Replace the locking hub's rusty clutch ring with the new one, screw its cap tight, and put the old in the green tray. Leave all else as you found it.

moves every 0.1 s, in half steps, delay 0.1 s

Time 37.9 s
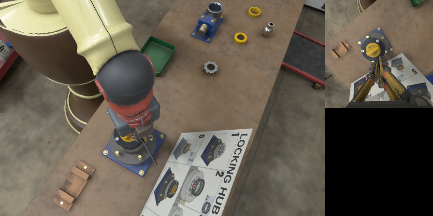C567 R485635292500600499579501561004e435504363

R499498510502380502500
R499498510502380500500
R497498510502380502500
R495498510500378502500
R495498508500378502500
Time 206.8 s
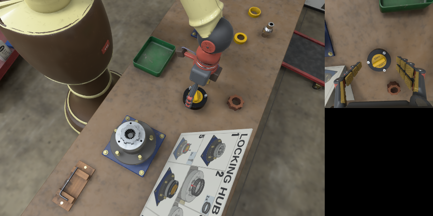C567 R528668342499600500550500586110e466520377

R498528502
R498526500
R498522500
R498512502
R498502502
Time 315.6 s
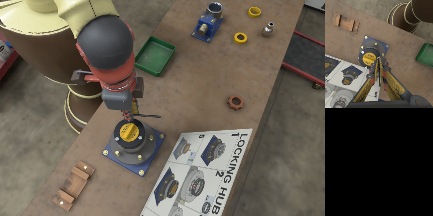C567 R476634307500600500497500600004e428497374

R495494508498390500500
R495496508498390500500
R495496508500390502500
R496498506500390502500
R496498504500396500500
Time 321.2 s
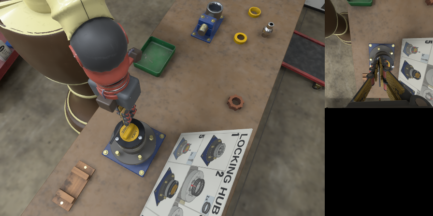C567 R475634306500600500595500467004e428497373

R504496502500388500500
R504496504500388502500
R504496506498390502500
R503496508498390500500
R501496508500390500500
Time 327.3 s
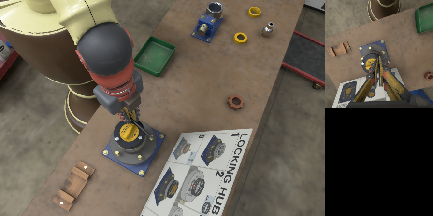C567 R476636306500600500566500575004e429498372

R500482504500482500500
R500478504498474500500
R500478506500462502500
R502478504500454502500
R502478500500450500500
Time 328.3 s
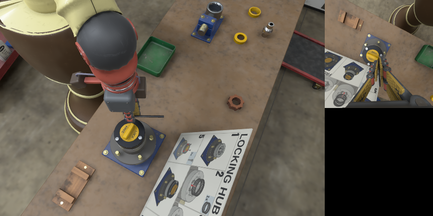C567 R479630304500600500495500600004e429497372

R518496473498438500500
R516496475498440500500
R513498479500442500500
R509500483500446500500
R505504490498450500500
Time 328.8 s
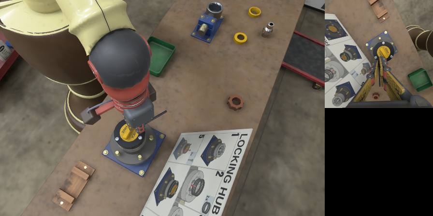C567 R484630296500600500442500582004e433501367

R500506498498458500500
R498504504498468500500
R498504504500474500500
R498504504500478500500
R498504502500488500500
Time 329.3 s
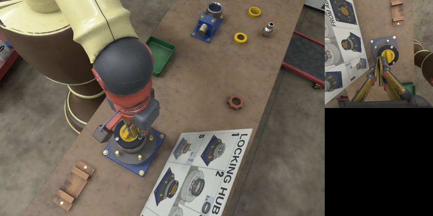C567 R484632295500600499417500556004e434502366

R498500502500496500500
hold
hold
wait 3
R500498504
R500498506
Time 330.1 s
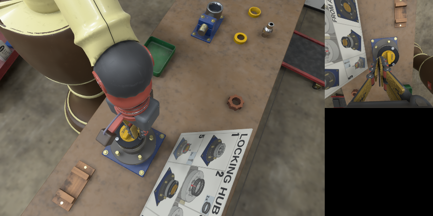C567 R484633295500600500414500551004e434503365

R500500506
R500500504
R500502504
R500504502
hold
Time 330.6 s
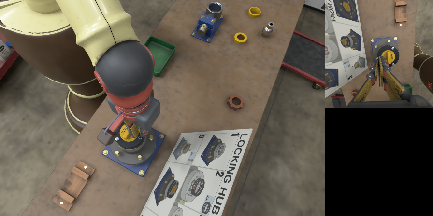C567 R484634295500600500414500551004e434503365

hold
R500500504500514500500
R500498504500526498500
R500494504500506498500
R498496504500478500500
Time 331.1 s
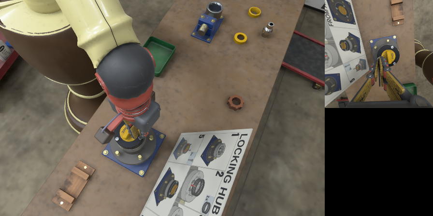C567 R484634295500600500420500560004e434503365

R498496506500464500500
R498496504500468500500
R500498504502494500500
R500498504502518500500
R500498504500520498500
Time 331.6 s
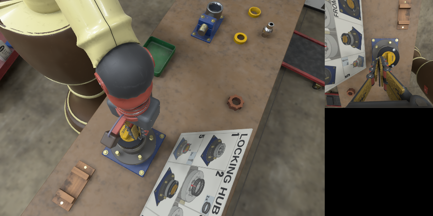C567 R484634295499600500411500545004e434503365

hold
hold
R500496504500524500500
R502496502500552500500
R502496500502580498500
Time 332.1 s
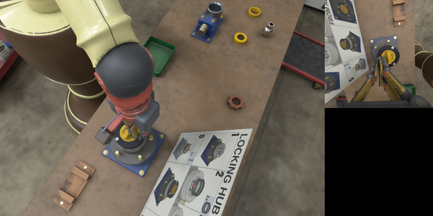C567 R484634295500600499421500561004e434503365

R502496500502598498500
R502496500500606498500
R500496500500606498500
R500496500500606498500
R498496498500606498500
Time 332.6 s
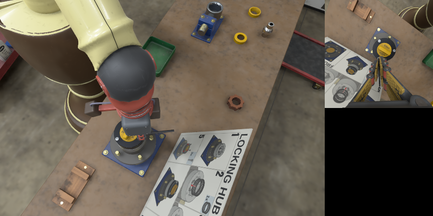C567 R485634294500600500498500600004e435504364

R498496500500606498500
R496496500500606498500
R496496500500606498500
R494496502500606498500
R494496502500606498500
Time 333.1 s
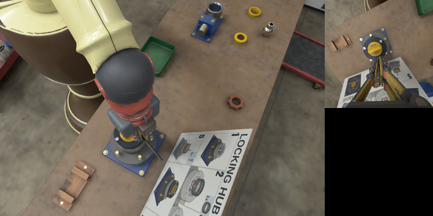C567 R485634292500600499581500559004e434504364

R494496504502606498500
R494496506502606498500
R494496506500606498500
R494496508500606498500
R494496508502604498500
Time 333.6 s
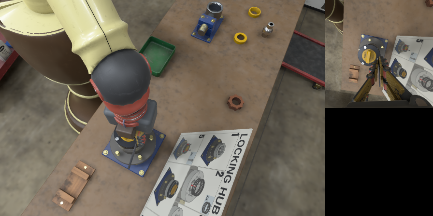C567 R483634292500600499594500466004e434504364

R495496508502592498500
R497496508502572500500
R497490508
R500484506500500500500
R500484504500462498500
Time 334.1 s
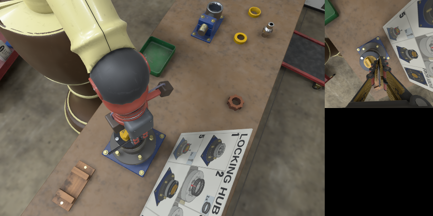C567 R482634293499600499559500419004e434503364

R500490500500432500500
R502496498502406500500
R504498498502392502500
R506498500500386502500
R506494502498384500500
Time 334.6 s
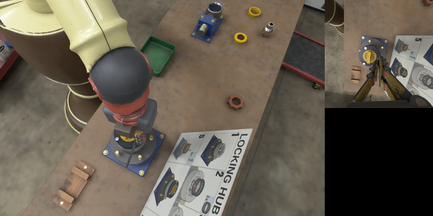C567 R483633292500600500598500482004e434503364

R504494504500384500500
R504494504500384500500
R504496504500384502500
R504496506500384502500
R501498508500384500500
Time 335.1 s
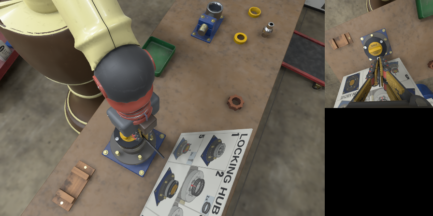C567 R485633293500600500564500577004e434503364

R499496508500384500500
R499496508500384500500
R499496508500382502500
R497498510500382502500
R495496510500384500500
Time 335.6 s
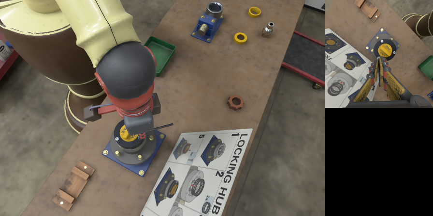C567 R485633294500600500462500593004e434503365

R494496508500384500500
R494496506500386500500
R494496506500394502500
R494496504500406502500
R496498504500428500500
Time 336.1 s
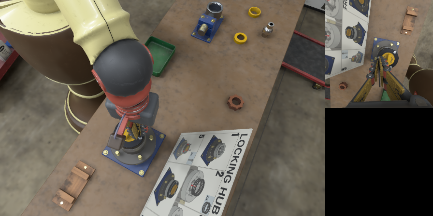C567 R484633295500600500401500517004e434502366

R496498504500450500500
R496500502500474500500
R498502502
R500506502500498500500
R500504504
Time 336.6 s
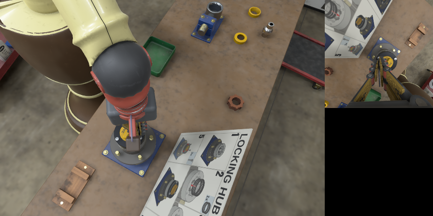C567 R483634295500600500401500485004e433503365

hold
R498504504
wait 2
R500502504500516500500
R500502502500528500500
R498502502500508500500
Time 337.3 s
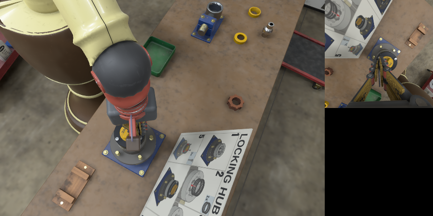C567 R483634295500600500401500489004e434503365

R496502502500480500500
R496502504500466500500
R498498506500468500500
R498498506500492500500
R500498506500518498500
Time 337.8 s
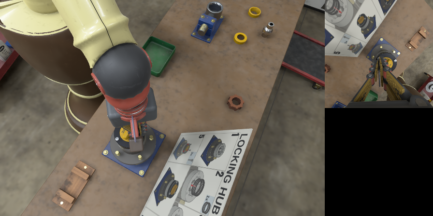C567 R483634295500600499403500476004e434503365

R500498504500520498500
R500498504502510500500
hold
hold
R500496504500524500500
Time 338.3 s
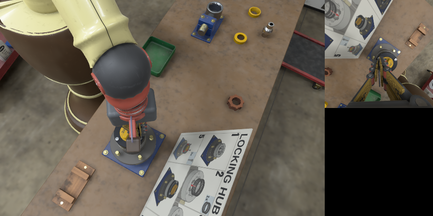C567 R483635295500600500401500485004e434503365

R502496504500552498500
R504496504500580498500
R506496502500600498500
R506496502500614498500
R504496500500620498500
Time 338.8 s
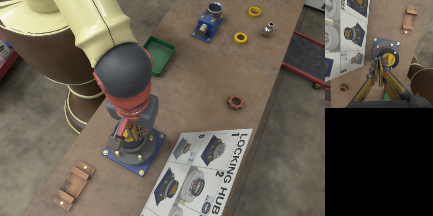C567 R484635295500600499407500537004e434503365

R504496498500622498500
R502496498500622498500
R500496498500620498500
R500496498500620498500
R498496498500622498500
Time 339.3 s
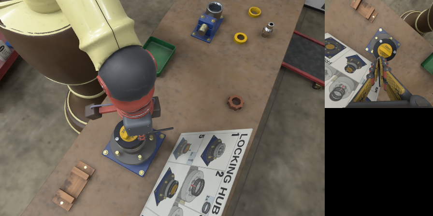C567 R485635294499600499491501600004e435504364

R496496498500622498500
R496496500500620498500
R494496500498620498500
R494496502498620498500
R492496501500622498500
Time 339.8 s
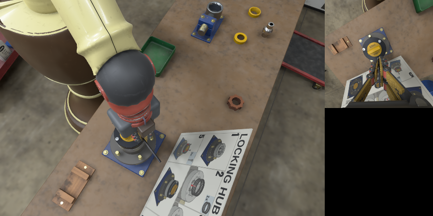C567 R484635292500600500585501552004e435504364

R492496503500622498500
R492498505500620498500
R494498508500620498500
R494498508500622498500
R495498510500622500500
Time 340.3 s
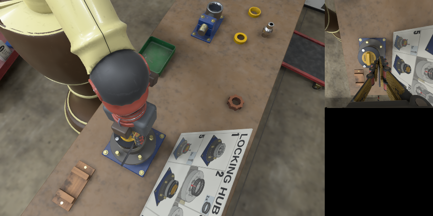C567 R483635292500600499585499447004e433504364

R497496510500620498500
R497496510500620498500
R499498510502616498500
R499496510502598498500
R499496508500574498500
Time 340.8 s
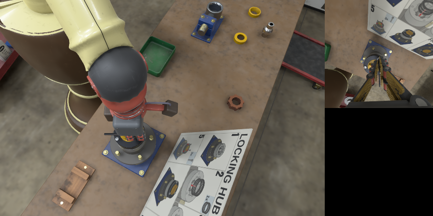C567 R482635294500600499491499400004e433503365

R500490506500538500500
R500484504500500500500
R498484502500460500500
R498488500500430500500
R498494498500410502500
